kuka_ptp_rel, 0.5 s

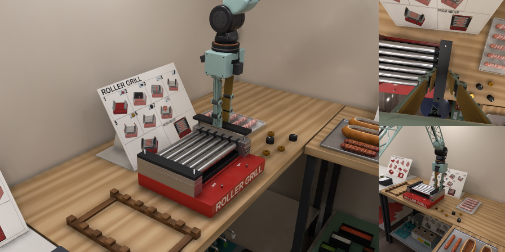R joints 0 42 101 0 38 0, 819 5 160, 0 0 -100, 0 -100 0, 37. Torso joints 178. Base. Camera 195 1043 688, 54 -73 -42, -80 -60 1

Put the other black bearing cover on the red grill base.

PTP_REL {A1 0.00, A2 0.78, A3 0.13, A4 0.00, A5 -0.91, A6 -0.01}
GRIP(0.0)
